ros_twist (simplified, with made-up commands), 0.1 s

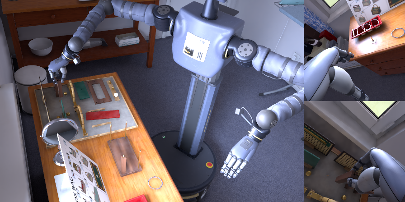R 535 -516 164, 0 0 -100, 86 -51 0, 6, tips 15 30 124, 16 58 126, 7 44 65, -10 41 58, -21 40 52. L 460 419 223, 0 0 -100, -99 17 0, 96, tips 15 12 123, 21 -106 124, 4 -106 125, -13 -107 122, -28 -104 102. Base. Camera 1311 552 1202, -63 -40 -67, -60 79 9

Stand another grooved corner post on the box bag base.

right_twist: {linear: {x: 0.020, y: 0.209, z: 0.102}, angular: {x: 0.00, y: 0.00, z: 0.00}}
right_gripper: {position: 0.000}
right_thumb: {thumb_x: 0.000, thumb_y: 0.000, thumb_z: 0.000}
right_index: {index_x: 0.000, index_y: 0.000, index_z: 0.000}
right_middle: {middle_x: 0.000, middle_y: 0.000, middle_z: 0.000}
right_ring: {ring_x: 0.000, ring_y: 0.000, ring_z: 0.000}
right_little: {little_x: 0.000, little_y: 0.000, little_z: 0.000}
left_twist: {linear: {x: 0.000, y: 0.000, z: 0.000}, angular: {x: 0.00, y: 0.00, z: 0.00}}
left_gripper: {position: 0.096}
left_thumb: {thumb_x: 0.000, thumb_y: 0.000, thumb_z: 0.000}
left_index: {index_x: 0.000, index_y: 0.000, index_z: 0.000}
left_middle: {middle_x: 0.000, middle_y: 0.000, middle_z: 0.000}
left_ring: {ring_x: 0.000, ring_y: 0.000, ring_z: 0.000}
left_little: {little_x: 0.000, little_y: 0.000, little_z: 0.000}
cmd_vel: {linear: {x: 0.000, y: 0.000}, angular: {z: 0.00}}
